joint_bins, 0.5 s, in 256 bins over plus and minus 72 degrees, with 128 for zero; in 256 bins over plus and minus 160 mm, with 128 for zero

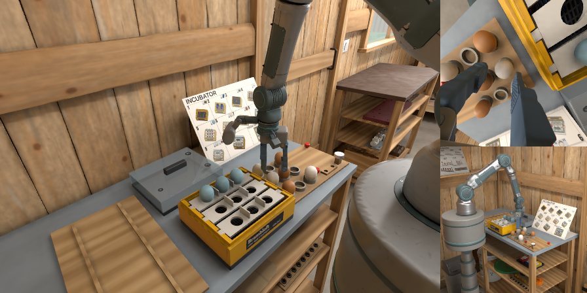R joints -7 51 114 0 15 38, 507 55 928, 0 0 -100, 51 86 0, 49. Torso joints 375. Base. Camera -115 449 1420, 82 -30 -49, -37 -93 -5

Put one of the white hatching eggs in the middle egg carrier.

128 132 126 128 125 128 138 128 128 128 128
